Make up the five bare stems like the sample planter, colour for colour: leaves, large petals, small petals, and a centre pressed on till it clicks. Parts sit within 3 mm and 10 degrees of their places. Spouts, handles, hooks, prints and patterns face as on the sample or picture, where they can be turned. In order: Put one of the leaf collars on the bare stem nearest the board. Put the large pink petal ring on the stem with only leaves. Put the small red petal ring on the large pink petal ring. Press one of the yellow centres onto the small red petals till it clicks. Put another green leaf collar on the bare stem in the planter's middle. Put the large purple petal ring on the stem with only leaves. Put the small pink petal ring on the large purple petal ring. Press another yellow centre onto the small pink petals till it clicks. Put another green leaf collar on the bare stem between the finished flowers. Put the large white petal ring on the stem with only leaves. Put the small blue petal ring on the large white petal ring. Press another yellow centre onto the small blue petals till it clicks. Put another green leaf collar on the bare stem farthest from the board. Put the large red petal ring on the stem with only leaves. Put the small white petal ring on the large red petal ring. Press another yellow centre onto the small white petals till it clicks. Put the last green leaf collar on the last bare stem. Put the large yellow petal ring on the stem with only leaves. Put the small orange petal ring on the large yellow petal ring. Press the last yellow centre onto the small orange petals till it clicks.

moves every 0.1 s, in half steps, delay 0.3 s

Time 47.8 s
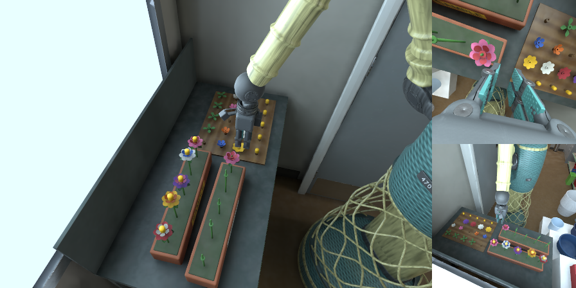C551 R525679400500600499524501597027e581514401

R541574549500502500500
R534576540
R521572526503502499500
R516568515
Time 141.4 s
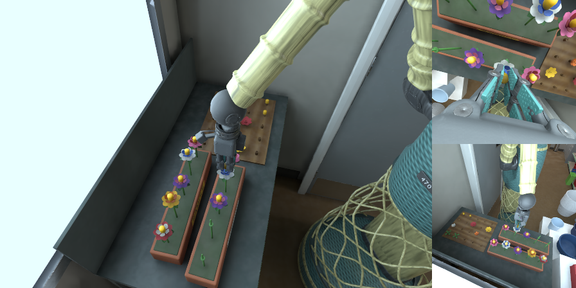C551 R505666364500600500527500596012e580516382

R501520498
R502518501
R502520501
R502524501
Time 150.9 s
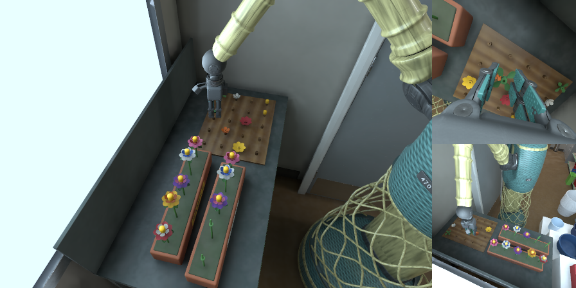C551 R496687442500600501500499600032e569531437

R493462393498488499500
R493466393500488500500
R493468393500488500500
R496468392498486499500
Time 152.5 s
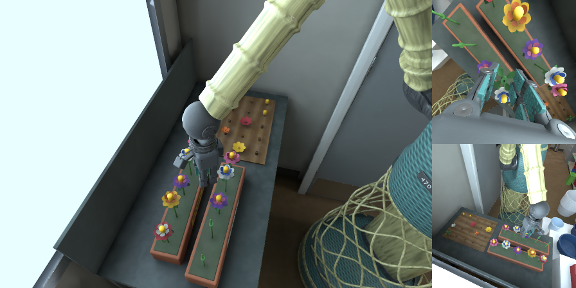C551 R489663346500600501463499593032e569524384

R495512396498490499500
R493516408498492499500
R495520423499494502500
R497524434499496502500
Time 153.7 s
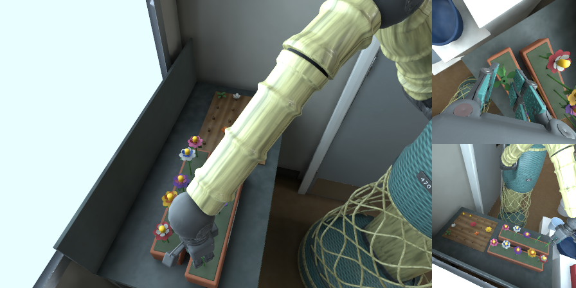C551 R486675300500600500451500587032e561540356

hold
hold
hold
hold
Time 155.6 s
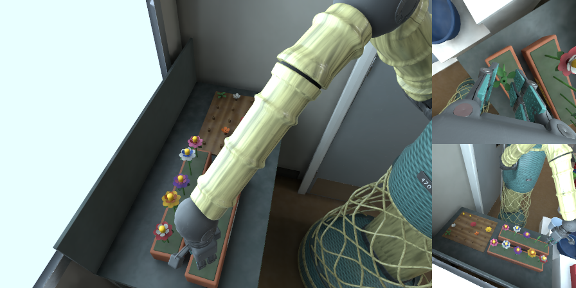C551 R488682302500600500451500587033e560543356

R500524500
R500526500
R500522500
R500516500
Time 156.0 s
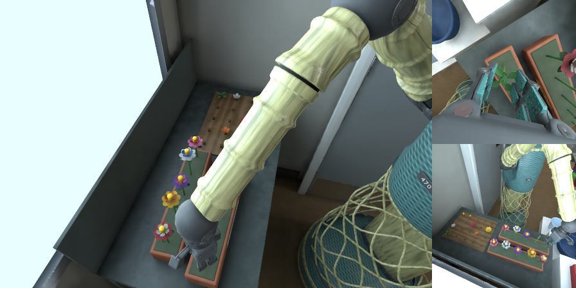C551 R488684302500600500451500587038e559544355

R500508500500500500509
R500502500500500500514
hold
hold
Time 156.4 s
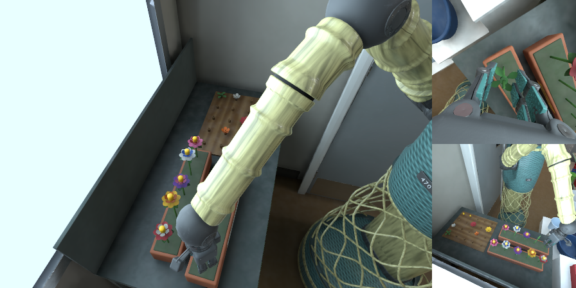C551 R488689302500600500451500587040e557547354

hold
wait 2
R502484501
R502466501
R504438508
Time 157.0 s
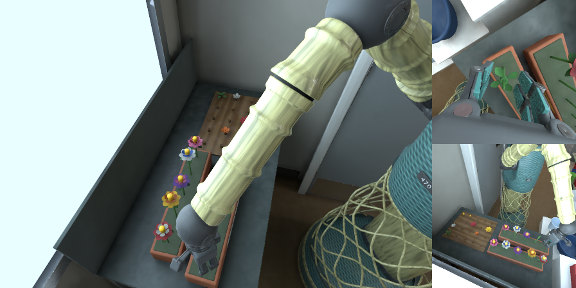C551 R488689302500600500451500587054e557547354

R507416519500502500511e527448534
R510406536500504500500e533438548
R516412555500504500500
R521428574500504500500
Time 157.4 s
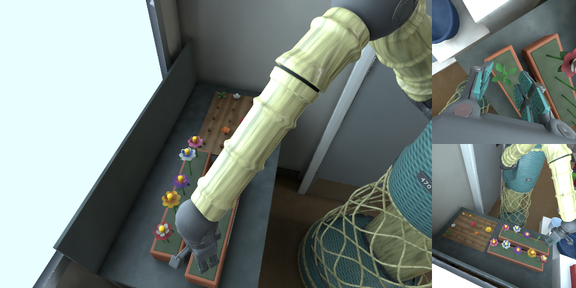C551 R488682303500600500451500587054e560542356

R523446587501504498500
R526462598501506498500
R526478604501506498500
R528490605501506498500
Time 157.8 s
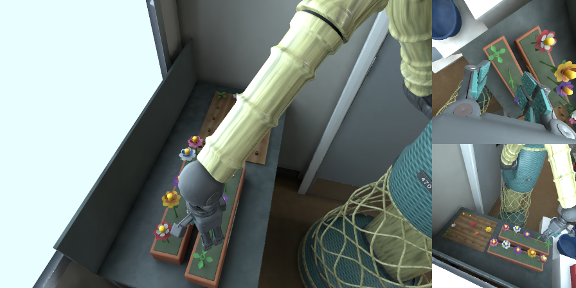C551 R492661316499600500454500589065e570526371

R528498605503506499500
R528506605502506501500
R528512605500506500500
R527516603501506498500
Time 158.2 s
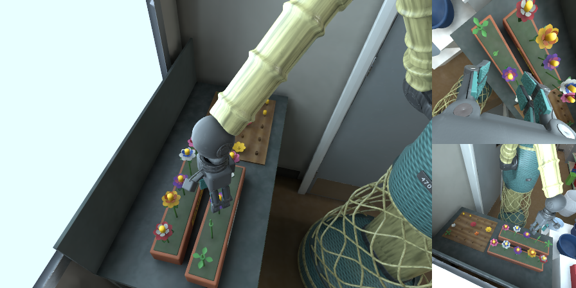C551 R497657336500600500458500591065e575519383

R526520604503506499500
R527524603502506501500e511494558
R529526601500506500500
R527528601501506498500
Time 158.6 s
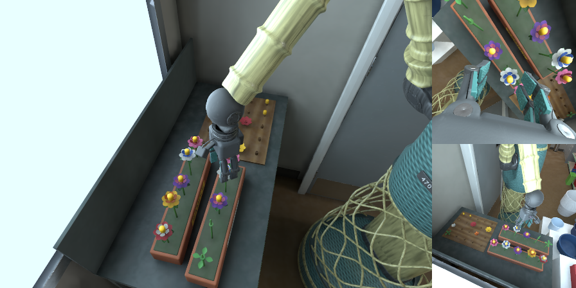C551 R503659359500600499462500592065e579515396

R525532600503506499500
R525534600502506501500
R528534599502506501500
R528536599502506501500
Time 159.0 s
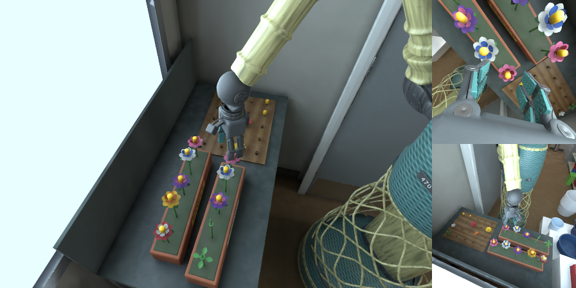C551 R510666385500600499467501594065e582514412

R526540598500508500500
R525544596501506498500
R525544596503506499500
R525546596502506501500
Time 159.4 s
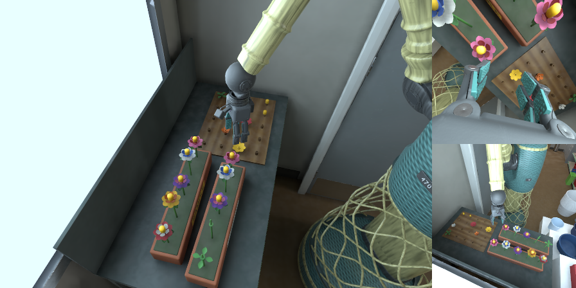C551 R515673404499600500471500596065e582515421

R525548594502506501500
R526550592502504501500
R523552589502504501500
R522554584502506501500
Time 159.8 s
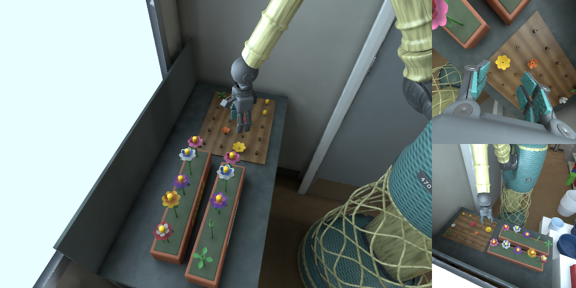C551 R521683425500600499475501597065e581520434

R521554580e485540554
R518552570500504500500
R516550557
R514546544503502499500
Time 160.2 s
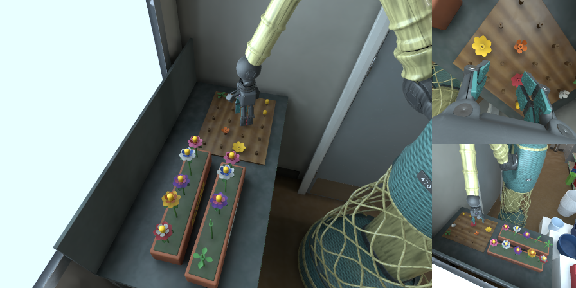C551 R527696447500600500479500598065e578530450

R508540530
R503530518
R503522509
R503512503
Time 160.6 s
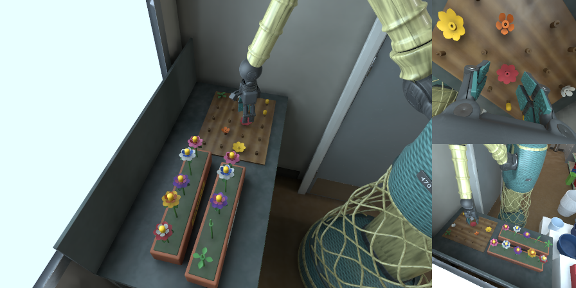C551 R530707459500600500481500598065e574538457

hold
hold
hold
hold
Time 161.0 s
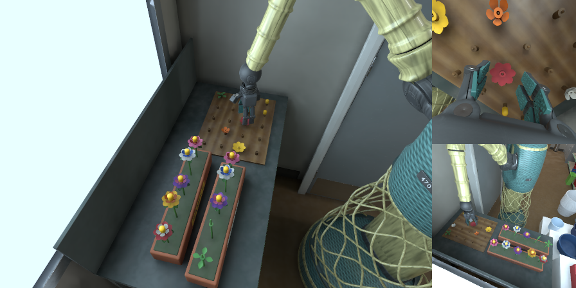C551 R531712462501600500481500598065e572540458

hold
R503512497499502502500
R504526495
R503530497
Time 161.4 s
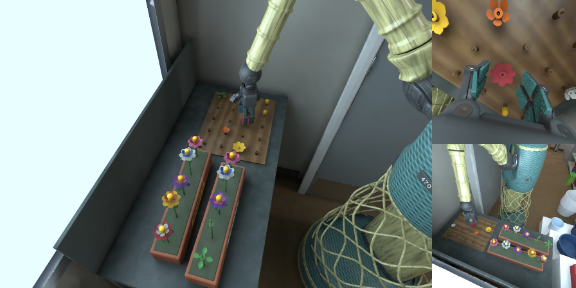C551 R531711461500600500481500598065e572540457

R501524498
hold
hold
R501498498500500500473
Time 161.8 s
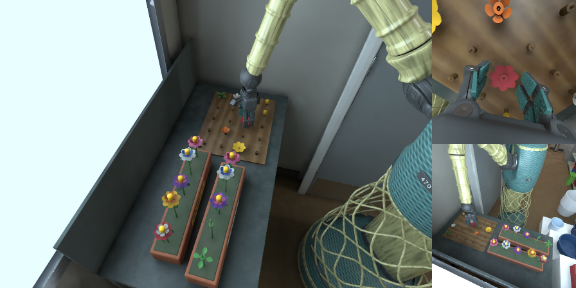C551 R531717461500600500482500598065e569543457

hold
hold
hold
hold
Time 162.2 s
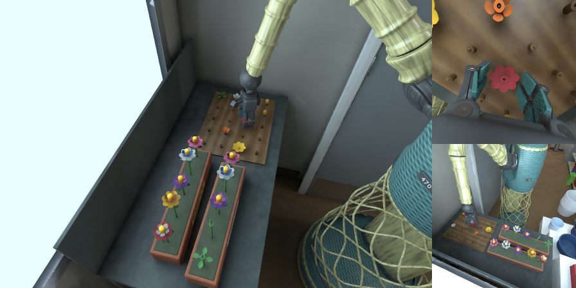C551 R531717461500600500482500598057e568544457

hold
hold
hold
R500490500
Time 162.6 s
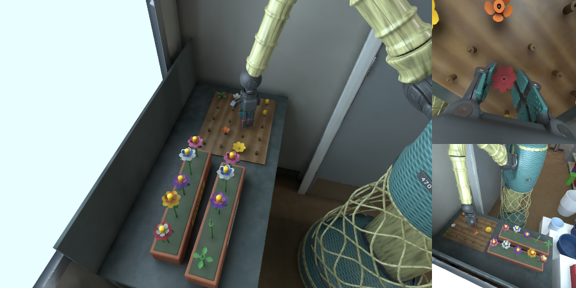C551 R531717461500600500482500598042e568544457

R501478498
R498456487
R494438473
R487426454
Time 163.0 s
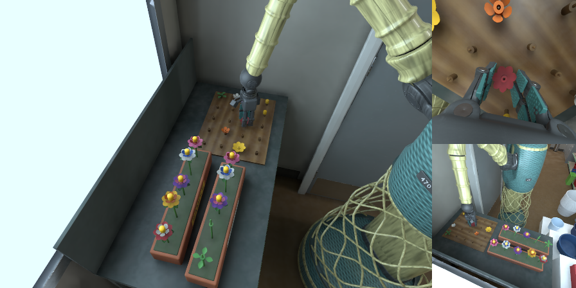C551 R531715461500600500482500598041e569542457

R482422436
R479424425
R477430419
R476436415
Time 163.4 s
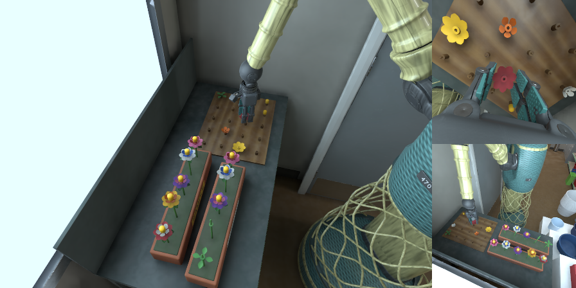C551 R528700451499600500482500598041e576531449

R475442413
R474446410
R472448408e514476454
R473452406
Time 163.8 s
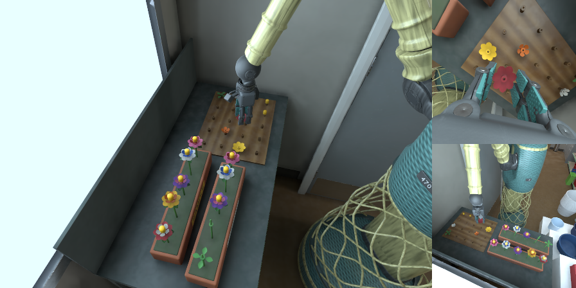C551 R523686433500600500482499598041e580521436

R473456406
R471458403
R470462401
R470466401
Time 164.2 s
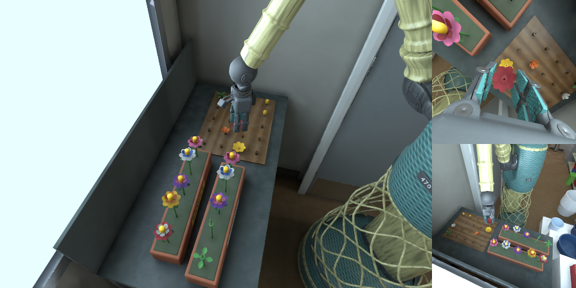C551 R518676415500600500482500598041e582517426

R470468401
R471472399497502501500
R469476398
R469480398
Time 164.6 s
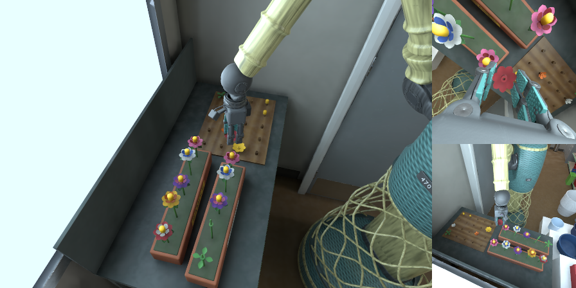C551 R510667391500600501482499598041e582514409

R469482396
R469486396e483512447
R471490399
R469492398
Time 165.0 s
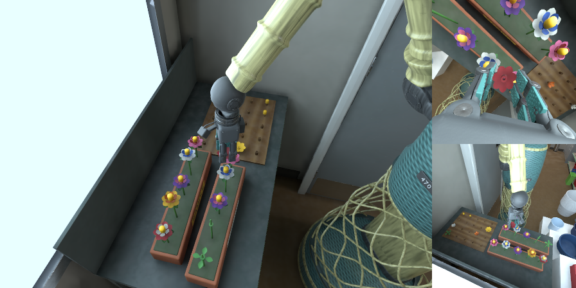C551 R503663368500600500483500599041e580515395

R469496396
R469500396
R470504394
R469510396
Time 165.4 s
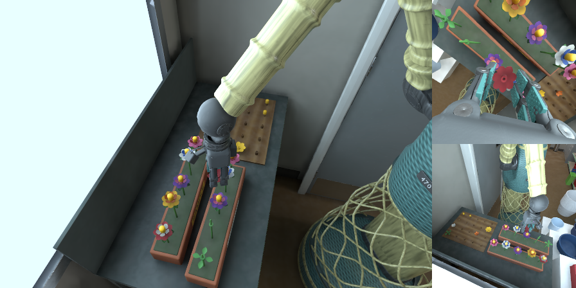C551 R497661348500600500483500599041e577518385

R468514400
R472518408
R474522414
R478524428
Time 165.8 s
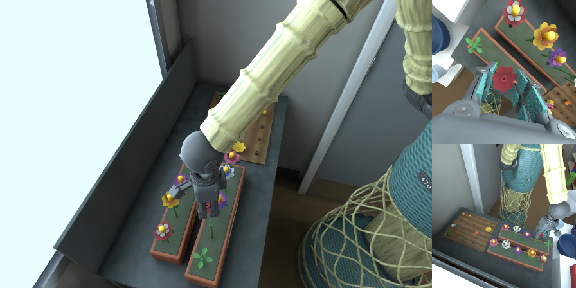C551 R489663323500600500483500599041e570527366

R483524440
R487524454
R490524465
R493522477
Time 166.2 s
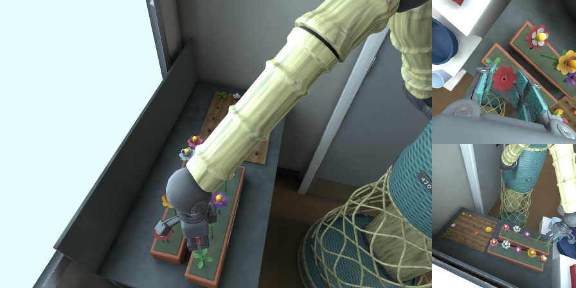C551 R484668306500600500483500599041e566536355

R496516486
R499510496
hold
hold
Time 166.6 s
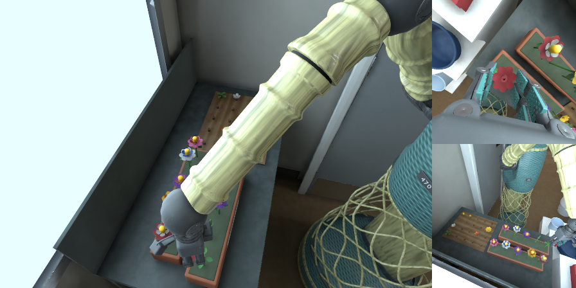C551 R482673300500600500483500599041e564540351

hold
R510502503
R517506505
R522508505
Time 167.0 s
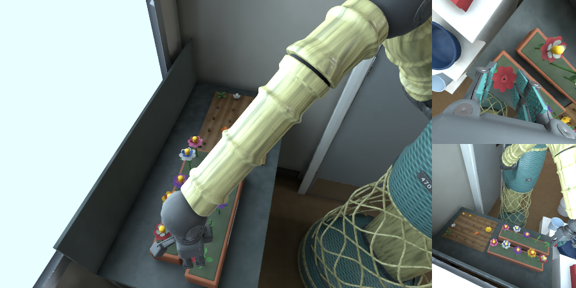C551 R482673300500600500483500599041e563541351

R520510504
R513514504
R508516502
R504518501
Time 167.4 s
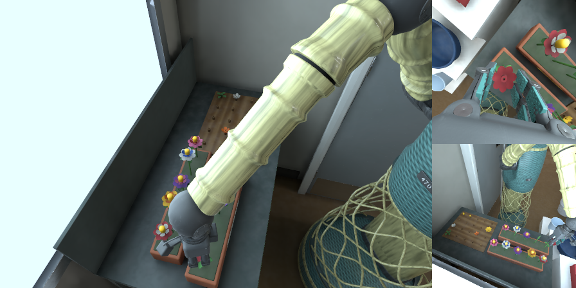C551 R486675301499600500483500599041e565539351

R502520501
R500514500
hold
hold
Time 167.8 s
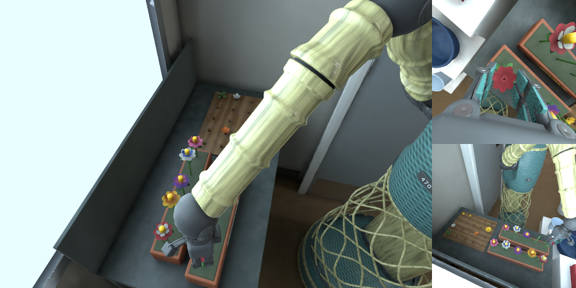C551 R488679302500600500483500599041e564540350

hold
R500506500
R500514500
R500518500
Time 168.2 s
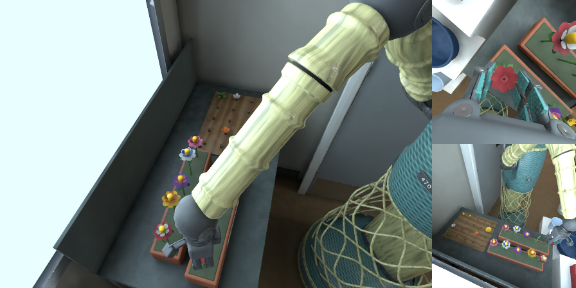C551 R488680302500600500483500599046e564541350

R500518500
R500514500
R500510500500500500510
hold
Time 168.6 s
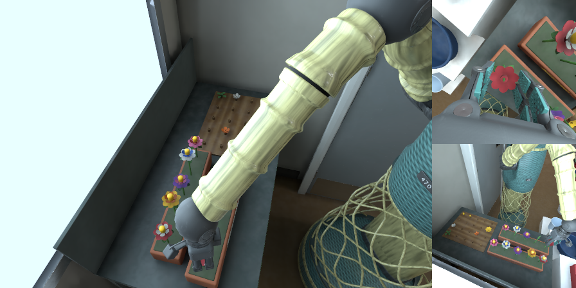C551 R488683302500600500483500599050e562543349

R500502500500500500513
hold
hold
hold
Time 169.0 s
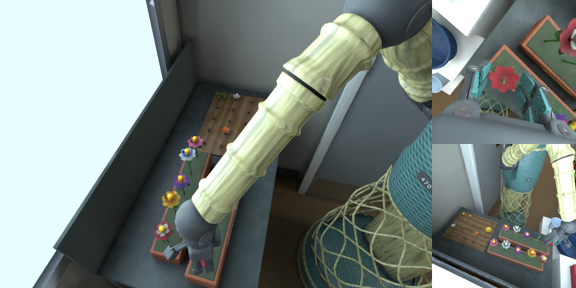C551 R487685302500600500483500599063e562544349

R502484501
R501464503
R504440514500502500500
R508426530500502500482e526452537
R510426555500504500500e528446553
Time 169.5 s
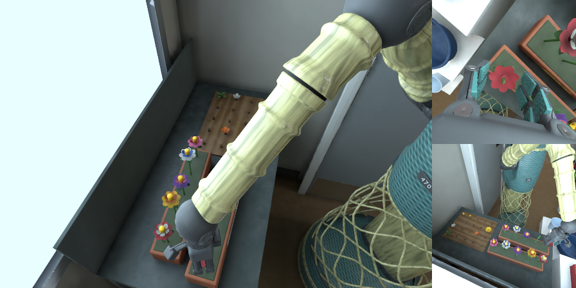C551 R487683302500600500483500599064e563542350

R511434579
R515452593501504498500
R518466604501506498500
R519480608500506500500
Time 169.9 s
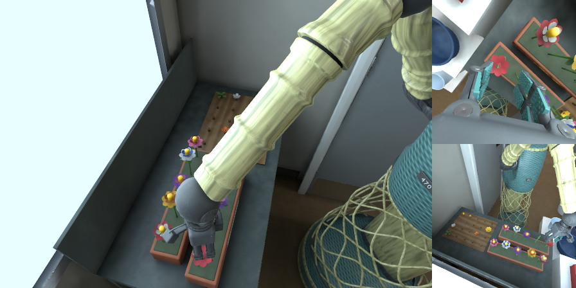C551 R489668311499600500485500599046e570530360

R518488610500506500500
R518496610503506499500
R518502610503506499500
R516506610503508499500
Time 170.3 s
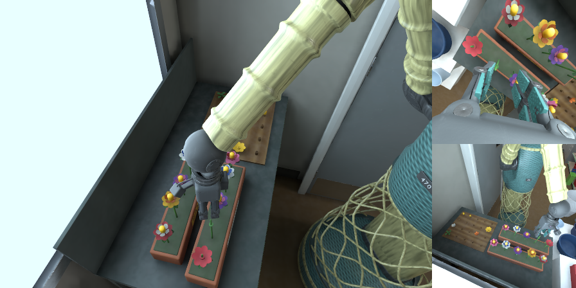C551 R493661331499600499488501599046e574523372

R518510610501508498500
R518512610500506500500
R518514610502506501500
R519518608502508501500
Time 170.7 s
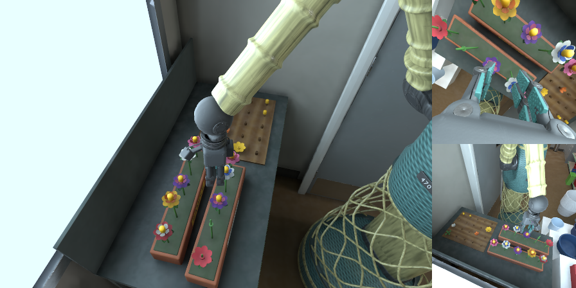C551 R497661358500600500494500600046e577517389

R517518608503508499500e503498566
R517520608501508498500e501502565
R516524610500508500500e502504559
R519524608502508501500e501506557
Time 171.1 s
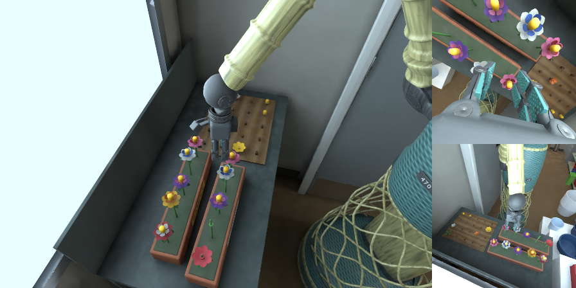C551 R501665382499600500500500600046e579516404

R518524604502508501500
R517526606502506501500
R517528608503508499500
R517528606503508499500
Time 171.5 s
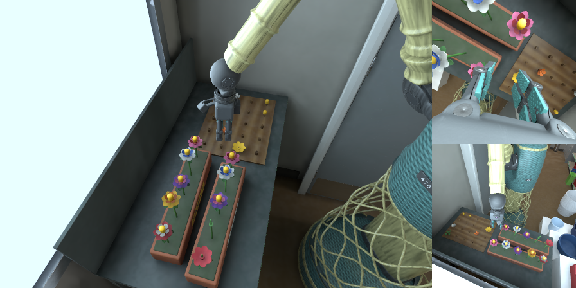C551 R505670403500600499505501600046e579517415

R518530604502508501500
R518532604500506500500
R518532604500506500500
R518534604502508501500
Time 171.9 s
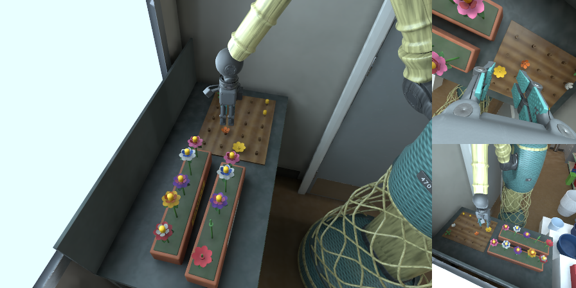C551 R509677430500600500511500599046e579520432

R516534603502508501500
R516534603503506499500e503532566
R518536604503506499500
R517540602502506501500
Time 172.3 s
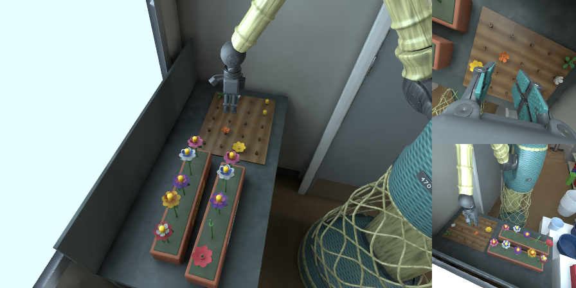C551 R513684453500600499517501599046e580526447

R517542600502506501500
R516540597502506501500
R515540593502506501500
R514542582
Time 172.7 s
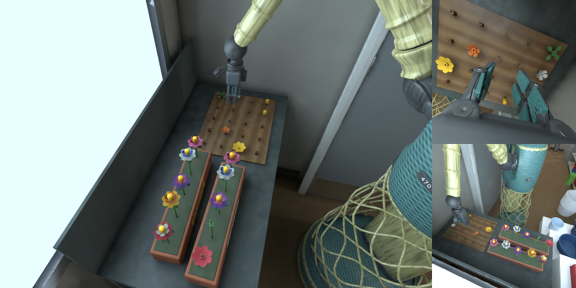C551 R517692473500600500521500598046e581532458

R512540569500502500500
R509534553502502501500
R508532542502502501500
R504530526
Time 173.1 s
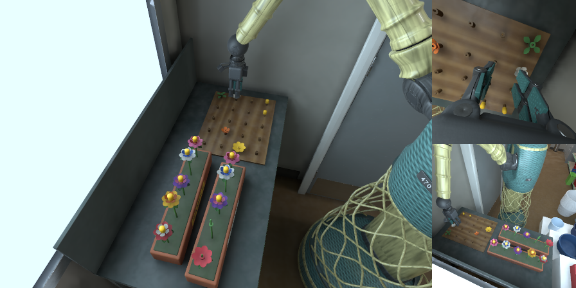C551 R520701494500600500524500597046e582542471

R502526515502502501500
R503514505
hold
hold
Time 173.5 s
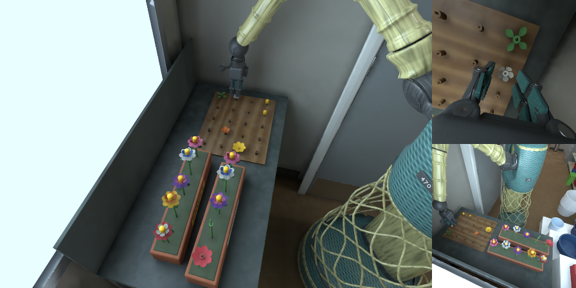C551 R522709504501600500526500597046e581549478

hold
hold
hold
hold
